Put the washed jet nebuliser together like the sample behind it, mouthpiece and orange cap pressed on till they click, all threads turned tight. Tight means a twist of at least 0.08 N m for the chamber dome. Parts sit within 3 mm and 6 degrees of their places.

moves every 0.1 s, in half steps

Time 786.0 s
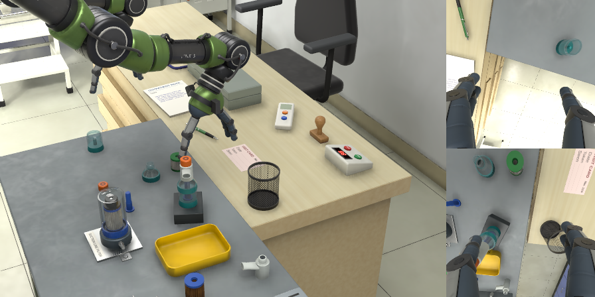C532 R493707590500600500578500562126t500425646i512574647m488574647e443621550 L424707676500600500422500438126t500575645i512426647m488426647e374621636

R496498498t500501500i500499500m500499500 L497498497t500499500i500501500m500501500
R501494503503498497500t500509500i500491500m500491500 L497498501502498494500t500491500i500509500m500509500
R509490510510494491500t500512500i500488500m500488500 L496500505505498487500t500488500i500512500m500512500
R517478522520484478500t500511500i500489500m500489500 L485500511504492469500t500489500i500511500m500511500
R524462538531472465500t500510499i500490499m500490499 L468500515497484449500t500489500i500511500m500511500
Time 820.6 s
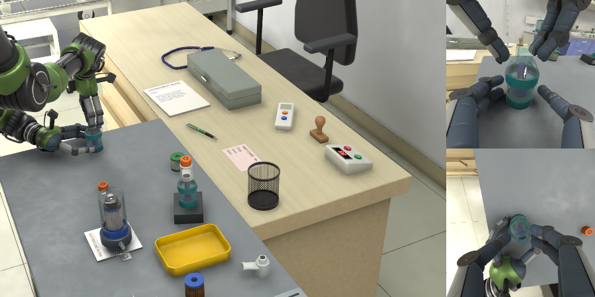C532 R411721643505600492550490414030t500476645i512523647m488524646e400647549 L409738641597521515515500401055t500537645i512464647m488464647e329656606

R525450497507496492500 L439484490
R552442495513490484500t500495500i500505500m500504500 L412472492t500496500i500505500m500505500
R585448483516486472500 L399452511t500490500
R612462468514482465500 L401436527t500494501i500505500m500505500
R629476453512480460500 L423426520t500495500i500505500m500505500
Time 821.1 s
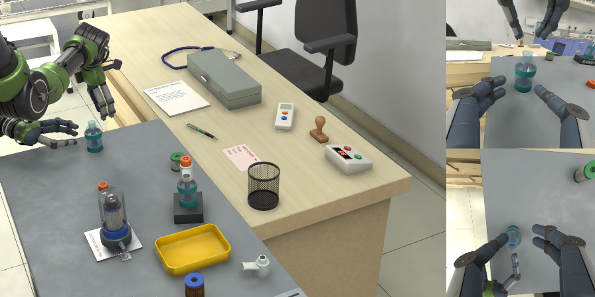C532 R422712641517599500554490417039t500471645i512527647m488527646e400650543 L394731642597521515515500401044t500530645i512469647m488469647e322656594

R636482447508478458500 L453430494t500497500i500506500m500506500
R635484443504476454500 L498454452t500496499i500503499m500503499
R633484439500474452500 L537482414t500489497i500507498m500507498
R631482437494472450500 L564504390t500497499i500503499m500503499
R630480436492470449500 L575514379501500498500t500493498i500507499m500507499
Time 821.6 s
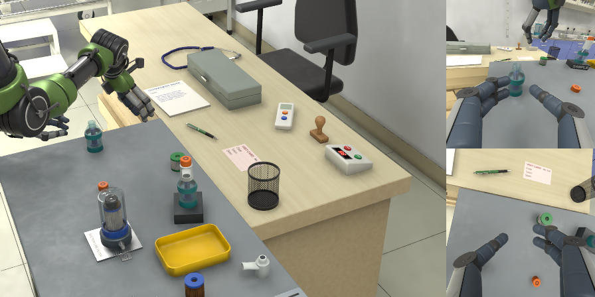C532 R450709631545589508563475426040t500471645i512528647m488527646e402653533 L393723634597521515515500401029t500522644i512476646m488476646e318655580

R628478433486466449500 L577520378t500505502i500499501m500499501
R628476433484464448500 L577522378
R627474433478460448500 L575524384
R626472430474458446500 L570522392
R624470427468454446500 L554518414i500499500m500499500
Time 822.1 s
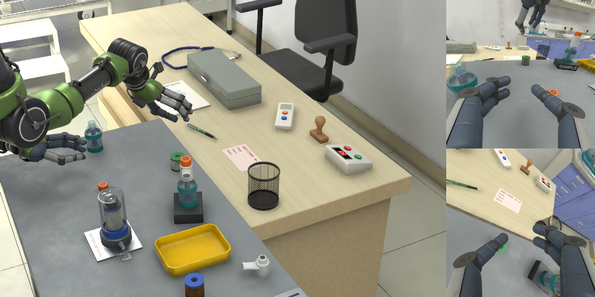C532 R474704619568572514565448445040t500471645i512528647m488527646e403654527 L408727613597521515516500401034t500526646i512476646m488476646e306654581

R622470422462450446500 L539514436
R619474419455446447500 L521508463
R614476417449442451500 L510504480
R606482416443440455500
R597488414439438460500
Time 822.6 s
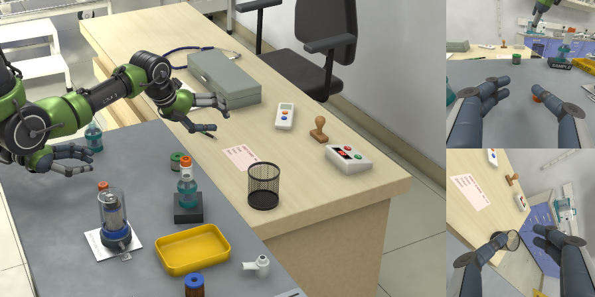C532 R501698602584548527551415492040t500471645i512528647m488527646e405654523 L414729603597521515515500401035t500527646i512475646m488475646e305654586

R586498410434438467500
R579506407431438474500
R570516401428438481500
R564524394427440490500
R557530387425440498500
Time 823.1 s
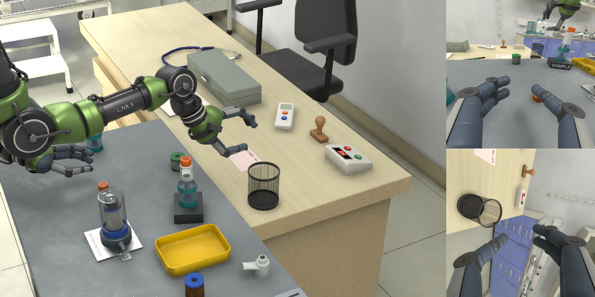C532 R517700584577549541526418551040t500471645i512528647m488527646e408654521 L414729603597521515515500401035t500527646i512475646m488475646e305654586

R552536378424442506500
R544538371426446513500
R538540364428450518500
R529538361432454524500
R523536358437456528500
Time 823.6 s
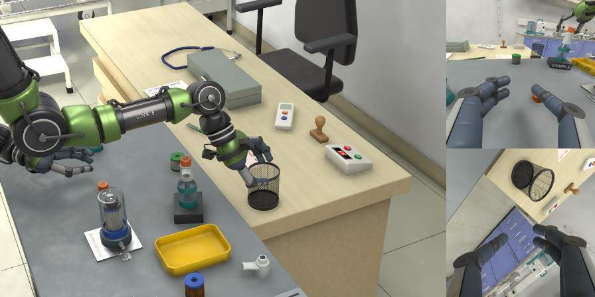C532 R526708558557574535504455589040t500471645i512528647m488527646e416652520 L414729603597521515515500401035t500527646i512475646m488475646e305654586

R517532358441462534500
R515528357446466536500
R509526357451470541500
R502526356456472545500
R495530364462476547500
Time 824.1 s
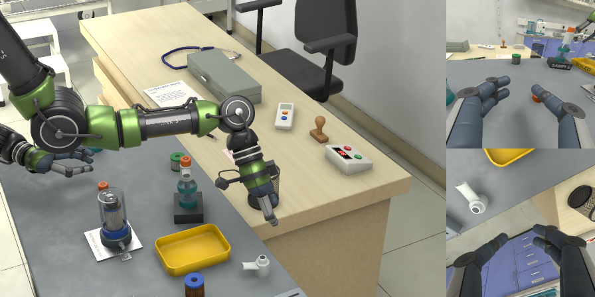C532 R529715529528595515487488598040t500471645i512528647m488527646e428649518 L414729603597521515515500401035t500527646i512475646m488475646e305654586

R487532378468482547500
R478532411475486540500
R474528446484490530500
R477520476491494518500
hold
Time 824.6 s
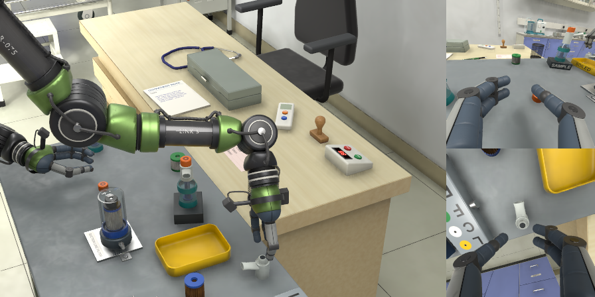C532 R525722512502600501478500598040t500471645i512528647m488527646e437644516 L414729602597521515515500401035t500527646i512475646m488475646e305654586

R493502497498500504500
hold
hold
hold
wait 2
R497496503 L497500503
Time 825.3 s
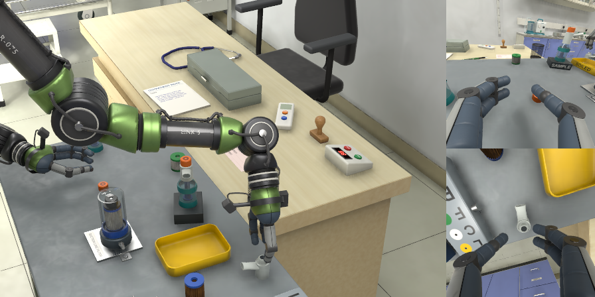C532 R524722511500600500478500598040t500471645i512528647m488527646e438644516 L414729603597521515515500401035t500527646i512475646m488475646e305654586

hold
hold
hold
hold
R497504501
R497512501
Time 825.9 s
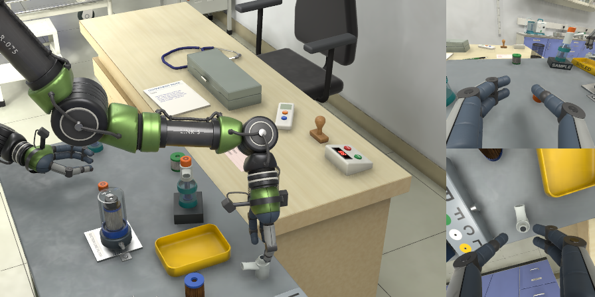C532 R524722512500600500478500598040t500471645i512528647m488527646e438644516 L414729603597521515515500401035t500527646i512475646m488475646e305654586

R497526503
R496538505
R496544505
R497548503
R497544501
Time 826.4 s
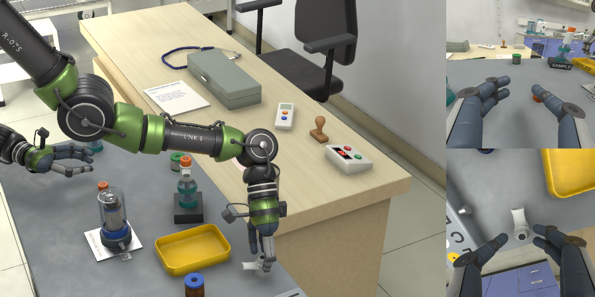C532 R524730512500600500478500598040t500471645i512528647m488527646e441642517 L414729603597521515515500401035t500527646i512475646m488475646e305654586

R497540501
R496532500
R496524500
hold
hold
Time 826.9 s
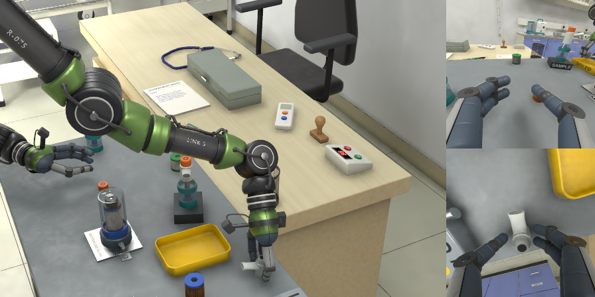C532 R524736513500600500478500598040t500471645i512528647m488527646e445639517 L414729603597521515515500401035t500527646i512475646m488475646e305654586

hold
Rt500504500i500496500m500497500
Rt500505500i500495500m500496500
Ri500495500
Rt500505500i500495500m500496500
Rt500505500i500495500m500496500
